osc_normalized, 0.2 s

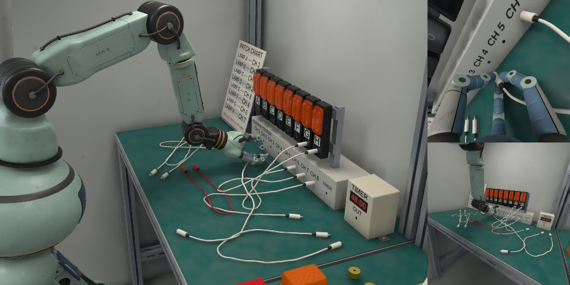R 644 104 34, 88 -7 -47, -48 -12 -87, 7, tips 0 -14 143, 9 4 146, -8 5 145. Base. Camera 23 -1136 681, 32 86 -40, 94 -35 -2

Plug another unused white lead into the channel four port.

[0.014, 0.003, -0.006, 0.000, 0.000, 0.000, 0.79, 0.000, 0.000, 0.000, 0.000, 0.000, 0.000, 0.000, 0.000, 0.000, 0.000, 0.000, 0.000]
